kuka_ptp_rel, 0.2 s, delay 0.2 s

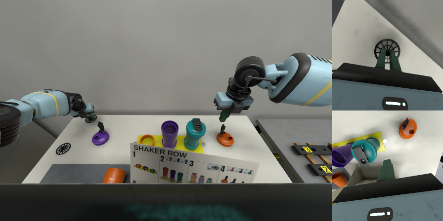R joints 109 52 -96 114 -83 89 61, 407 -240 259, 0 1 -100, 1 -100 -1, 0. L joints 93 41 -125 44 -72 47 26, 598 516 51, 25 12 -96, 41 -91 -1, 12. Torso joints 513. Base. Camera 100 0 616, 71 0 -71, 0 -100 0

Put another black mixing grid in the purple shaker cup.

R: PTP_REL {A1 0.33, A2 0.10, A3 0.18, A4 0.24, A5 0.08, A6 0.16, A7 0.16}
R: GRIP(0.1)
L: PTP_REL {A1 3.69, A2 -0.21, A3 1.67, A4 9.96, A5 -6.66, A6 3.33, A7 8.45}
L: GRIP(0.1)
SET_torso({t1 -1.1})
